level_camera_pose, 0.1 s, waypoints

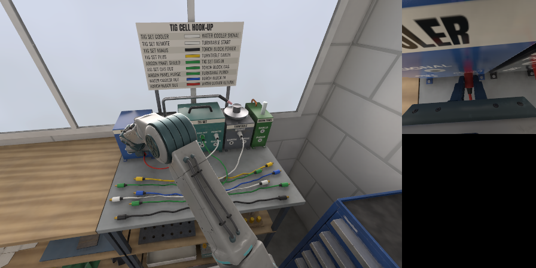R -294 598 641, -7 87 49, 99 0 14, 17. Base. Head -11 37. Camera 654, 0 60 80, 100 0 0
R426650410493587549599500514017 B500500500 E500500

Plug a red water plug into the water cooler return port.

R426650410493587549599500514029 E503502
